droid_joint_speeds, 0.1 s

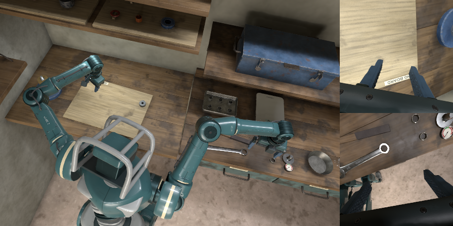R joints 132 3 105 76 46 87 108, 391 -545 1073, 0 0 -100, 0 -100 0, 110. L joints 115 58 -101 96 91 -109 17, 457 376 1002, -1 28 -96, 30 92 26, 56. Torso joints 304. Base. Camera -185 -211 2096, 50 11 -86, 34 -94 8

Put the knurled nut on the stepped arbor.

[-0.01, 0.00, 0.01, 0.00, 0.00, -0.01, 0.00, 0.00, -0.21, -0.51, 0.07, -0.10, 0.26, 0.22, 1.62, 0.49, 0.004, 0.000, 0.000, 0.00]
